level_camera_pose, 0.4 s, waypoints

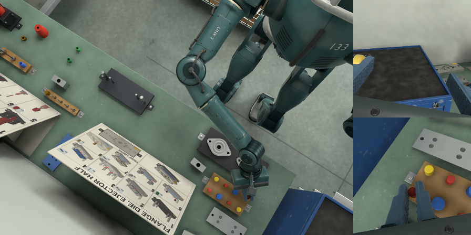R 239 1040 -82, 9 73 -67, -99 1 -13, 12. L 598 785 -62, -65 7 -75, -72 25 65, 110. Base. Camera 1902, 0 98 18, 100 0 0
R560760229509573433401501487012 L650696235435507425428525565110 B500500500

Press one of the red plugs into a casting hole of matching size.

R568758245514574434402501481000
